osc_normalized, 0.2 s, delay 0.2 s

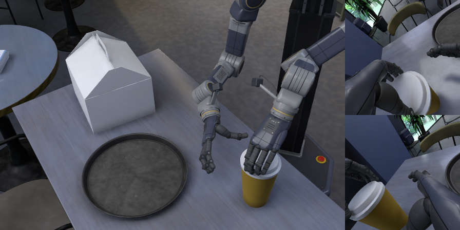R 565 -124 133, 34 87 -35, 93 -37 0, 96, tips 15 -36 106, 21 130 107, 4 131 108, -13 131 105, -30 124 85. L 601 -40 192, 0 0 -100, -93 37 0, 94, tips 15 10 124, 21 -99 126, 4 -99 125, -13 -94 121, -28 -94 107. Camera 1340 39 1044, -66 -30 -69, -36 93 -6

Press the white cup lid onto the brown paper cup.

[0.000, 0.000, 0.000, 0.000, 0.000, 0.000, -1.00, 0.000, 0.000, 0.000, 0.000, 0.000, 0.000, 0.000, 0.000, 0.000, 0.000, 0.000, 0.000, 0.000, 0.000, 0.000, -0.010, 0.005, -0.032, 0.009, 0.020, -0.001, -0.66, 0.000, 0.000, 0.000, 0.000, 0.000, 0.000, 0.000, 0.000, 0.000, 0.003, 0.009, -0.001, 0.000, 0.000, 0.000]
